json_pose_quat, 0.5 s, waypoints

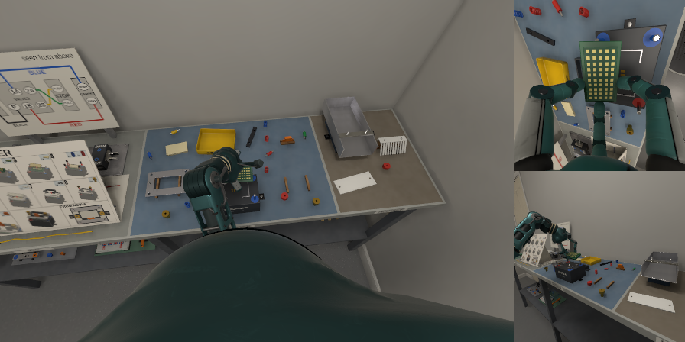R 486 17 1003, 34 -4 -94, -76 58 -30, 47, tips 0 -34 153, 34 19 153, -20 12 149. Base. Camera 97 -11 1648, 51 -8 -86, -16 -99 0
{"arm": {"position": [0.486, 0.017, 1.003], "rotation": [0.146, -0.448, 0.877, -0.095], "gripper": 0.047, "thumb": [0.000, -0.034, 0.153], "index": [0.034, 0.019, 0.153], "middle": [-0.020, 0.012, 0.149]}, "base": [0.000, 0.000, 0.000]}

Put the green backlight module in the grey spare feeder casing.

{"arm": {"position": [0.465, 0.038, 0.961], "rotation": [-0.017, -0.476, 0.879, -0.018], "gripper": 0.033, "thumb": [0.000, -0.025, 0.150], "index": [0.020, 0.014, 0.149]}}
